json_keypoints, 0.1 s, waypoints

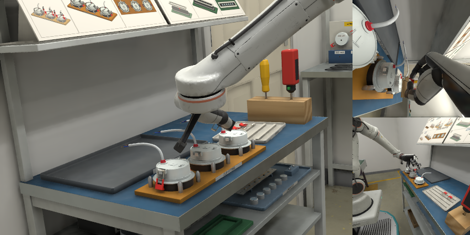R 526 132 109, 8 -82 -56, 95 -11 29, 4, tips 25 47 155, 26 81 158, 9 64 89, -15 61 79, -32 60 72. Base. Camera -223 966 372, 72 -66 -22, -69 -72 -9
{"arm": {"points": [516.4, 230.9, 176.9, 514.2, 133.6, 105.7, 537.1, 130.9, 112.7], "thumb": [24.6, 47.2, 155.0], "index": [25.8, 81.3, 157.5], "middle": [9.3, 63.8, 89.3], "ring": [-14.6, 61.2, 79.4], "little": [-31.6, 59.8, 72.5]}, "base": [0.0, 0.0, 0.000]}

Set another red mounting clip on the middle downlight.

{"arm": {"points": [506.0, 281.0, 161.5, 514.7, 173.9, 107.0, 535.1, 175.4, 111.4], "thumb": [25.4, 56.0, 151.1], "index": [27.5, 73.2, 153.5], "middle": [9.3, 63.8, 89.2], "ring": [-14.9, 61.6, 78.8], "little": [-30.7, 59.0, 73.3]}, "base": [-0.1, 0.8, 0.000]}
